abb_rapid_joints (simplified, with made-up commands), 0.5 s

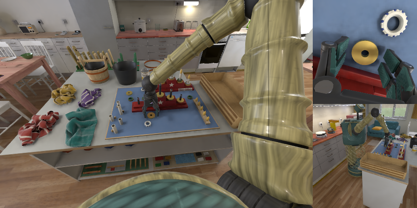R joints 137 28 27 122 -64 -43 70, 615 -169 37, 0 0 -100, 18 98 0, 70. Torso joints 559. Base. Head -20 43. Camera 128 -29 593, 69 -25 -68, -34 -94 0
MoveAbsJ [136.9,27.6,27.4,122.4,-63.7,-43.2,70.4], v10, fine, tool0;
g_MoveTo 69.7;
Set_torso [559.0];
Set_base [0.0,0.0,0.0];
Set_head [-20.1,43.0];

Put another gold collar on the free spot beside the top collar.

MoveAbsJ [136.2,27.0,26.7,122.4,-64.5,-41.8,70.9], v30, fine, tool0;
g_MoveTo 50.7;
Set_base [-0.1,0.0,0.0];
